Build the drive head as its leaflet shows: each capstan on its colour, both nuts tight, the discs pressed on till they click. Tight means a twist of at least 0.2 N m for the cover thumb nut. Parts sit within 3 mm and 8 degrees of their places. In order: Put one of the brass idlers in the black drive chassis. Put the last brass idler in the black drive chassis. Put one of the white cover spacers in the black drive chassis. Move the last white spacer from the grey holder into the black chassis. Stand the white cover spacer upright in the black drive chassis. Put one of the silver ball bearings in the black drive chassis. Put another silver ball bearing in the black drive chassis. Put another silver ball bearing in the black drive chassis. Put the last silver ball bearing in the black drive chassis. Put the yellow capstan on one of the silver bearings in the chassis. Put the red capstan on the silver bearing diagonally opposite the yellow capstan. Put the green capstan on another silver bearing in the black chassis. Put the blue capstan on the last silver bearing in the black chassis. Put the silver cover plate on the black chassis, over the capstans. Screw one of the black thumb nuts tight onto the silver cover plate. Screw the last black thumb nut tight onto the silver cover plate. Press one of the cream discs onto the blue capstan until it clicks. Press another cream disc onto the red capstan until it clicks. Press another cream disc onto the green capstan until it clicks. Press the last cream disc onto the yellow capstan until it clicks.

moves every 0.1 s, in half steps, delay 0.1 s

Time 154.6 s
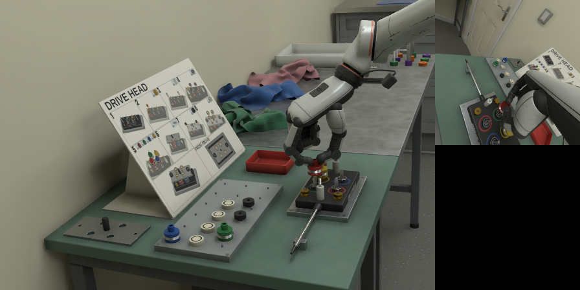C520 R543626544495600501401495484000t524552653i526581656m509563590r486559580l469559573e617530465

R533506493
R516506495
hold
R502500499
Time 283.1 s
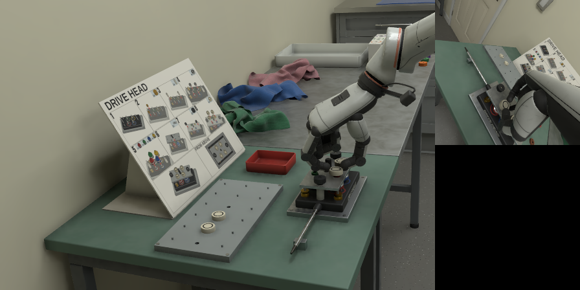C520 R552630544499599514400499501010t525544654i525586656m509564589r485561579l469560572e622529451

Rt501517494i503485494
Rt501519493i503483492
R500512500i504482492
R500506500
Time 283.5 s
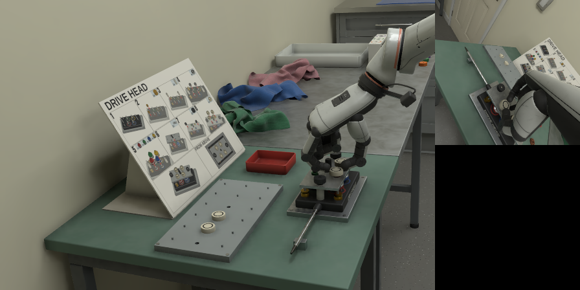C520 R552631544499599513400499501010t525544654i525587656m509564589r485561579l469560572e622529451

R502502499
R501500497
Rt503520491
Rt504519491i501482491
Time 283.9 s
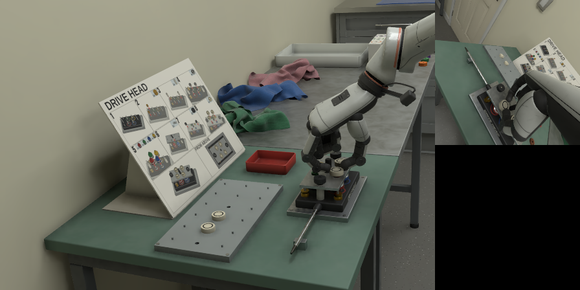C520 R552630544499599513400499501010t523544655i528586657m509564589r485561579l469560572e623529451

R500500500i501483491
Rt504520491i502482491
Rt503517492i502485492r500500499
Rt502511495i501490495
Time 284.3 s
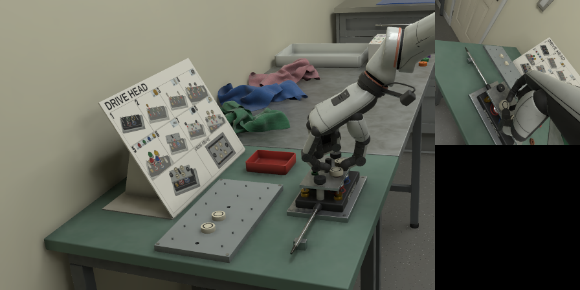C520 R552630544499599513400499501010t525544655i527586657m509564589r485561579l469560572e622529451

Rt501504498i500496498l501500500
R501498497t500499500i501500500r500500501l500500501
R501496497t499498500i500501500l500500501
R500496500i500503500l501500500
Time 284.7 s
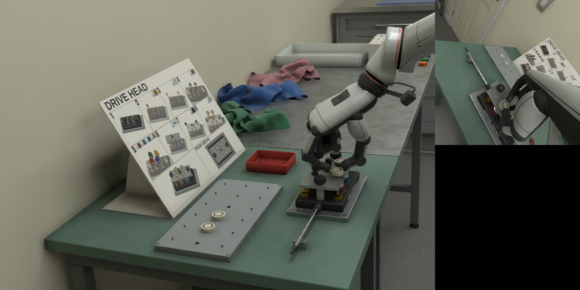C520 R552630543499599513400499501010t525544655i526586657m509564589r486561580l468560572e623529451

R497490499t500497500i500503500r500500499l500500499
R493484497t499495500i499507500m500499504r500499502l500499502
R477474491500498500500t500494500i499508500m500498509r500497505l502496504
R458468486497494499500i498506500m500497511r500497509l501498505
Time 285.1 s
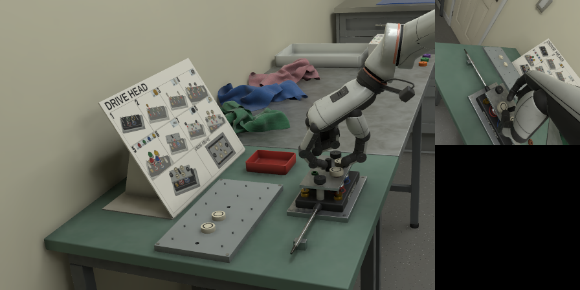C520 R551628543499599513400499500017t524539655i525592657m509563591r486560581l468559573e623529450

R437474478497492499500t500498500m500499510r500500506l501498507
R419490473496492500500m499500507r500499504l501499506
R411508468496492500500r500500503l501499506
R409520468496490500500t500501500m500501503r500500503l501500503
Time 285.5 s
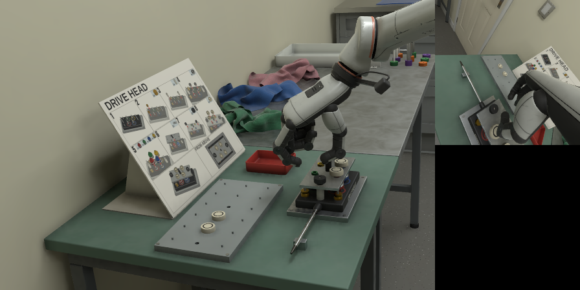C520 R536624538500599511400500495021t524536655i524596657m509561603r486558589l470556581e622529453

R409528468496490500500r500500503l500500502
R409530468494490502500r500500503
R408530466495490503500r500499502
R408530466495490503500
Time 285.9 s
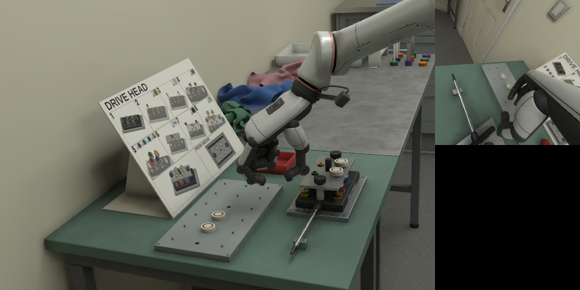C520 R516630530501600506401502487021t524537655i524597657m509562605r486558593l469556584e614530462

R408528466495490503500
R409528468495490503500
R409526468495490503500
R415522471495492503500
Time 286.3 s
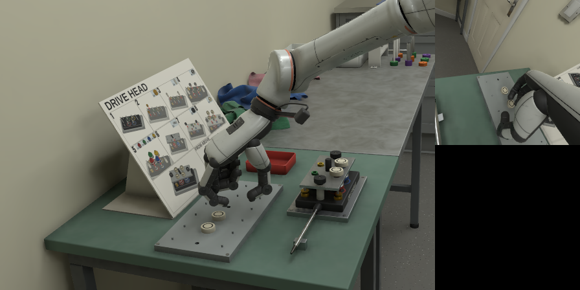C520 R496636523502600503402502479021t524537655i524597657m509562605r486557593l469555584e602533471

R433518476496494505500
R449516480498496504500
R472510489
R489504497500498504500
